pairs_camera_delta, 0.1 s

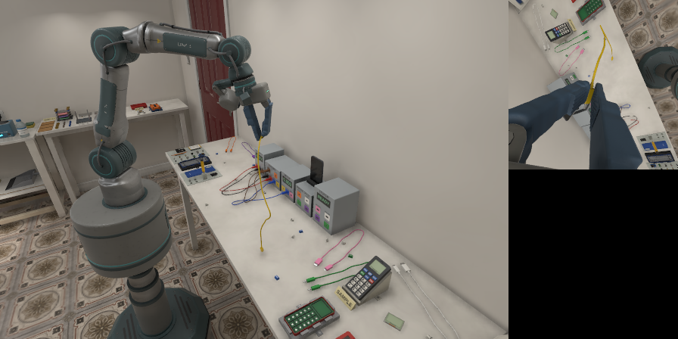R 19 -105 889, 29 87 40, -90 10 43, 8. Base. Camera 776, -5 -88 -47

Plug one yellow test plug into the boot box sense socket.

position x=-21 y=-8 z=+30 rotation rx=+0.4 ry=+6.9 rz=+0.8 grip=-1 | base forward=+0 left=+0 turn_left=+0.0
